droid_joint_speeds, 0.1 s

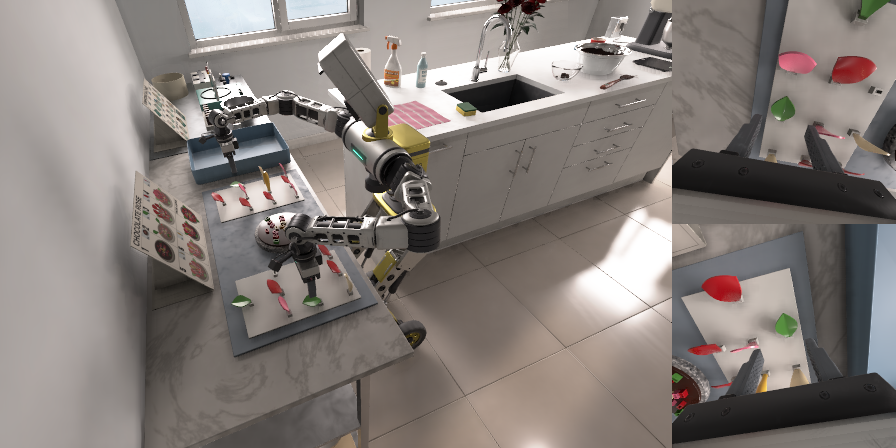R joints 104 58 -102 73 -83 93 -164, 501 -410 137, -1 1 -100, -2 -100 -1, 59. L joints 120 63 -121 106 101 -82 38, 421 314 116, 0 0 -100, -2 -100 0, 60. Torso joints 321. Base. Camera 569 965 895, -27 -71 -65, -92 39 -5

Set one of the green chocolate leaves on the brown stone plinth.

[-0.13, -0.01, -0.02, -0.04, -0.02, -0.15, -0.04, 0.46, -0.01, 0.00, -0.01, -0.01, 0.00, 0.02, -0.01, 0.45, -0.002, 0.000, 0.000, 0.00]
